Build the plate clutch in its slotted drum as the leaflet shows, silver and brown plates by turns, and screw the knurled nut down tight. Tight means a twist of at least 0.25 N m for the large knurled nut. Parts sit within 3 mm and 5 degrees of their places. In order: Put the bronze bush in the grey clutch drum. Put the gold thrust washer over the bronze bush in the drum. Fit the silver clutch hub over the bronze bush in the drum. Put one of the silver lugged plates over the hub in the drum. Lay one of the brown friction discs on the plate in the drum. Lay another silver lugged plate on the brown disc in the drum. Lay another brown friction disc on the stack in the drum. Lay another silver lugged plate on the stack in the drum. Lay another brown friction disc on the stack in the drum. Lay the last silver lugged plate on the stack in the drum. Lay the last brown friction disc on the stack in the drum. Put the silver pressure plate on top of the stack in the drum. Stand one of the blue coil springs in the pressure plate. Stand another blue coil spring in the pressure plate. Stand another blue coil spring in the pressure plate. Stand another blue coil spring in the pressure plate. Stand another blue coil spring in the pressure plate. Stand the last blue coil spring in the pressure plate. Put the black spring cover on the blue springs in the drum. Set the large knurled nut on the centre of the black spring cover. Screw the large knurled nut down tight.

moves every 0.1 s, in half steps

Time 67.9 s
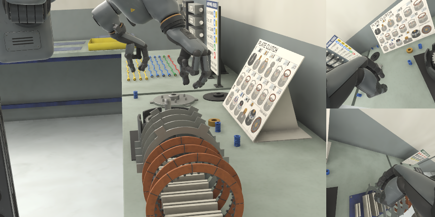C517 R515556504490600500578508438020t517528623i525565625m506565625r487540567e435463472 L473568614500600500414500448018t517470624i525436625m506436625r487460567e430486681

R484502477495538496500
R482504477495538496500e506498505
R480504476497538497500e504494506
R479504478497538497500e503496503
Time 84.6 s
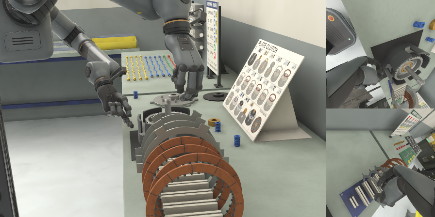C517 R508559485483597519537524410020t516529624i525565625m506565625r487540566e430476461 L464593570549493413496400506000t535422595i530390621m506460565r487462559e401546686

R482484398476524489500
R486492395479526488500
R489502394482526487500
R492512396483526488500e485494500
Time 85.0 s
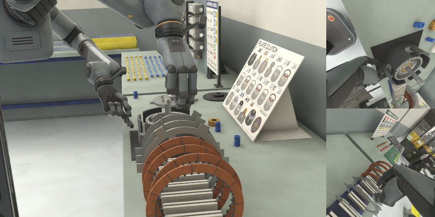C517 R505558462494600507520508402020t516529624i525565625m506565625r487540566e422470462 L464593570549493413496400506000t535422595i530390621m506460565r487462559e401546686

R495522399485524489500
R498532422489516491500
R499536449494510495500
R500524476
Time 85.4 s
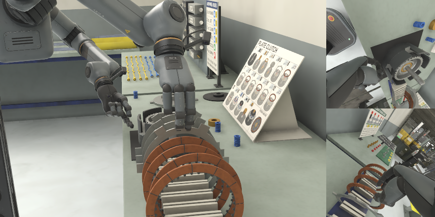C517 R505564447499600501510501400020t516529624i525565625m506565625r487540566e423471461 L464593570549493413496400506000t535422595i530390621m506460565r487462559e401546686

hold
hold
hold
hold
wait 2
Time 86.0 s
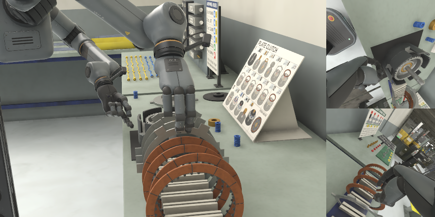C517 R505565446500600500510500400020t516529624i525565625m506565625r487540566e423472461 L464593570549493413496400506000t535422595i530390621m506460565r487462559e401546686

R501518498498502499500 L512500497
R502536496 L524502491499500502500
R503540497498502499500 L529502489
R503530499 L527500488499500502500
